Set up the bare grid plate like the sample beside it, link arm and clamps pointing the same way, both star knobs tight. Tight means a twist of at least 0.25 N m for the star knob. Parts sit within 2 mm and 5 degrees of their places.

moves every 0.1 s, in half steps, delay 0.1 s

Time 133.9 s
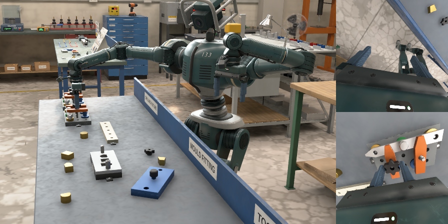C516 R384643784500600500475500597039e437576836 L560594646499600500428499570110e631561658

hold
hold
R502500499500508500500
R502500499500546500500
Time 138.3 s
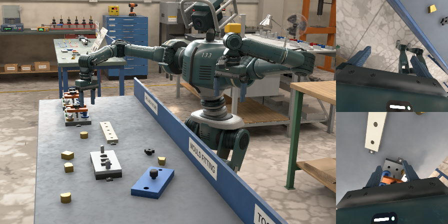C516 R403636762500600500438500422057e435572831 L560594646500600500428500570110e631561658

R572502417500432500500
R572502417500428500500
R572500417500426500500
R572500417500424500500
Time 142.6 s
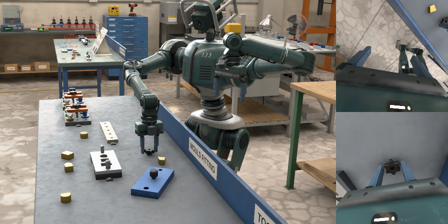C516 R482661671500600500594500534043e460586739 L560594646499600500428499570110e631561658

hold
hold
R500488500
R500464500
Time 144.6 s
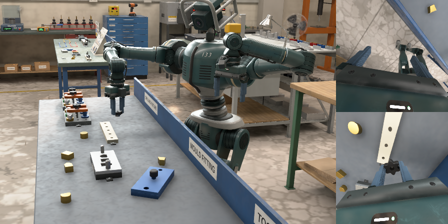C516 R442633722500600499568501573038e430571793 L560594646499600500428499570110e631561658

R431500590503470501500e505502596
R431500590501470502500e511500587
R430500589501470502500
R430500589500470500500
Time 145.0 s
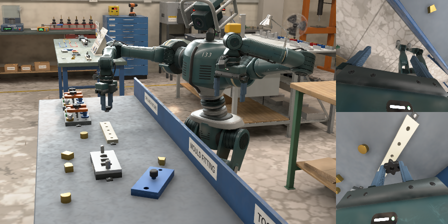C516 R427633741500600500551500586038e430571813 L560594646499600500428499570110e631561658

R428500590500472500500
R431500590501472502500
R431500590501472502500
R431500590501472502500
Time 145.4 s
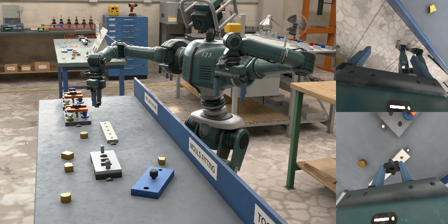C516 R412633760500600500532500595038e435574830 L560594646499600500428499570110e631561658

R428500590500474500500
R430500589500474500500
R431500590501476502500
R431500590501478502500
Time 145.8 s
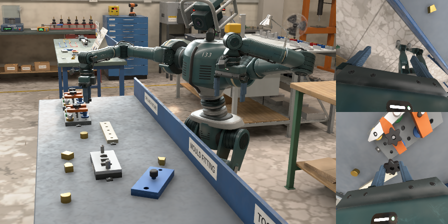C516 R397633779501600499514501599038e440576840 L560594646499600500428499570110e631561658

R431502588501478502500
R433506586501480502500
R443512573501486502500
R458520552501492502500
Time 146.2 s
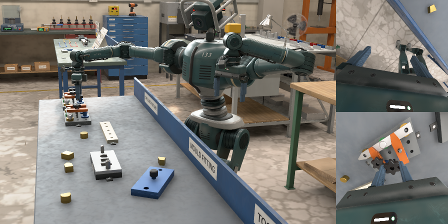C516 R383634798500600500499500600038e442576844 L560594646499600500428499570110e631561658

R476518528
R491510511500498500500
hold
hold
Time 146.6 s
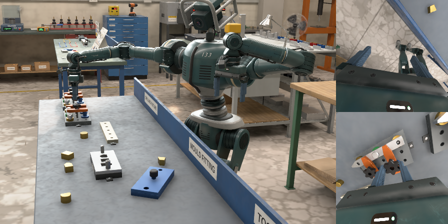C516 R379637804500600500496500600038e442577844 L560594646499600500428499570110e631561658

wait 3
R500500500
hold
hold
R500504500
R500508500
R500512500
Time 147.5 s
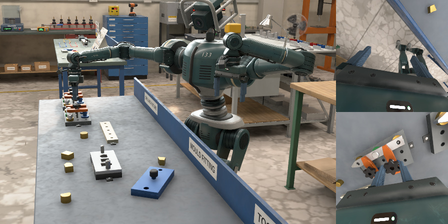C516 R379638804500600500496500600038e442577844 L560594646499600500428499570110e631561658

R500512500
R500512500
R500512500
R500512500
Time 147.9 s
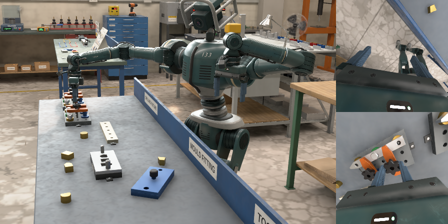C516 R379640804500600500496500600038e442577843 L560594646499600500428499570110e631561658

R500510500
R500506500
hold
hold
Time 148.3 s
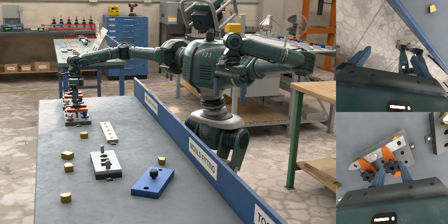C516 R379641803500600500496500600038e441578843 L560594646499600500428499570110e631561658

R500504500500544500500e501494502
R500504500500590500500
R500504500499610498500
R500502500499610498500
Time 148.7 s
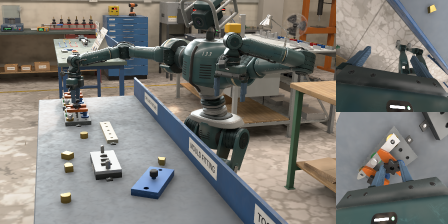C516 R379641803500600500536500593038e441577843 L560594646499600500428499570110e631560658

R500502500497612499500
R500502500497612499500
R500502500497612499500
R500502500497610499500
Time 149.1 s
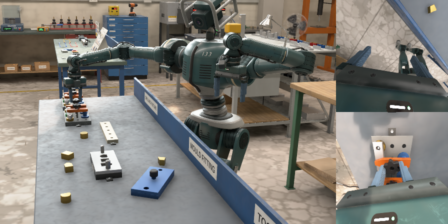C516 R379642804500600501592500538038e441577843 L560594646499600500428499570110e631560658

R500502500497610499500
R500502500497610499500
R500502500497612499500e501494502 Le498500501
R500502500496612501500
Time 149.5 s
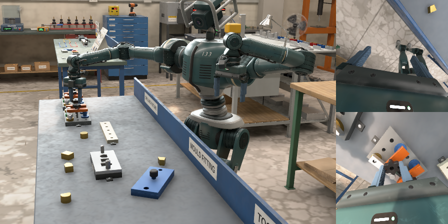C516 R379642804500600502592501460038e441578843 L560594646499600500428499570110e631560658

R500502500496612501500
R500502500496610501500
R500502500496610501500
R500502500496610501500
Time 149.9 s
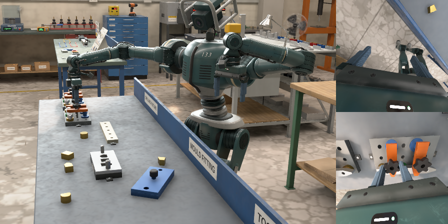C516 R379642804500600502535502406038e441577843 L560594646499600500428499570110e631560658

R500502500496612501500
R500502500496610501500
R500502500496610501500
R500502500497612502500
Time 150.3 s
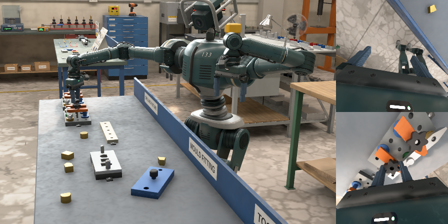C516 R379642804501600502456502410038e441577842 L560594646499600500428499570110e631560658

R500502500497612502500e503494505 Le500502500
R500502500497610502500
R500502500497610502500
R500500500497610502500
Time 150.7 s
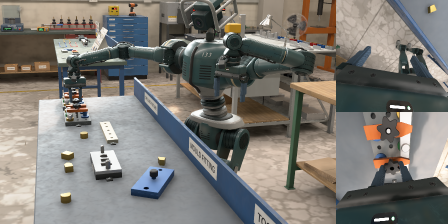C516 R379642803501600501405501469038e441577842 L560594646500600500428499570110e631560658

R500500500497612502500
R500500500498604501500
R500500500498566501500
hold
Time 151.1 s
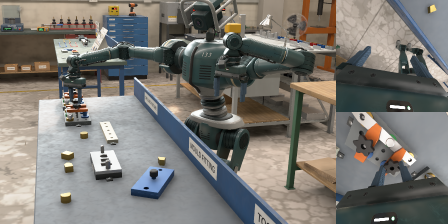C516 R379642803501600501410501543038e441577843 L560594646500600500428499570110e631560658

hold
hold
R500500500498500501513
hold
hold
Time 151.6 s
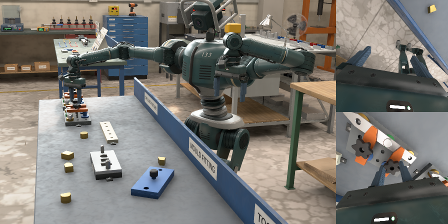C516 R379642803501600500412501547040e441577843 L560594646499600500428499570110e631560658

hold
R500500500501476502500
R500500500501434502500
R500500500501402502500
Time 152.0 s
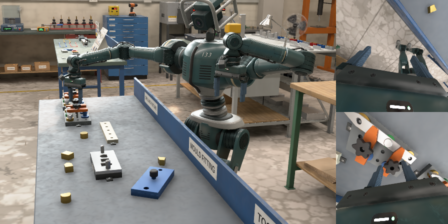C516 R379642803500600500409500541051e441577843 L560594646499600500428499570110e631560658

R500500500500392500500
R500500500500390500500
R500500500501390502500
R500500500499388503500e500494500 Le500502500
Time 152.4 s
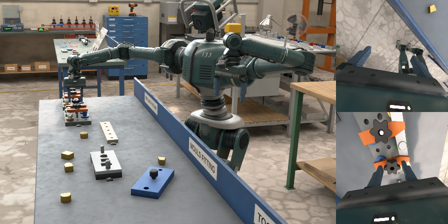C516 R379642804500600500409500459051e441578843 L560594646499600500428499570110e631560658

R500500500501388502500
R499500498501390502500
R500502500501390502500
R500500500500390500500
